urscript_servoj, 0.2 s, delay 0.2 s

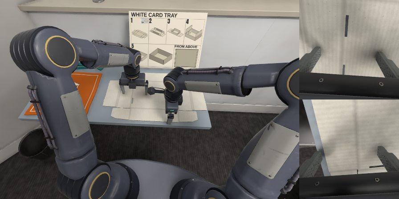R joints -17 37 21 106 -37 55 -38, 403 -13 21, 4 1 -100, 99 13 4, 110. L joints -11 34 -4 95 -22 56 28, 490 175 17, 0 0 -100, 13 -99 0, 110. Torso joints 390. Base. Camera 45 14 594, 58 11 -81, 18 -98 0
servoj([-0.2926, 0.6467, 0.3592, 1.8424, -0.6497, 0.9632, -0.6574]) # right
rq_move(0) # right
servoj([-0.1882, 0.5932, -0.0658, 1.6566, -0.3824, 0.9742, 0.4874]) # left
rq_move(0) # left
set_torso([0.390])
set_base([0.000, 0.000, 0.0000])

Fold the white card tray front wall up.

servoj([-0.2927, 0.6512, 0.3570, 1.8435, -0.6531, 0.9577, -0.6552]) # right
servoj([-0.1869, 0.5969, -0.0674, 1.6596, -0.3823, 0.9671, 0.4916]) # left
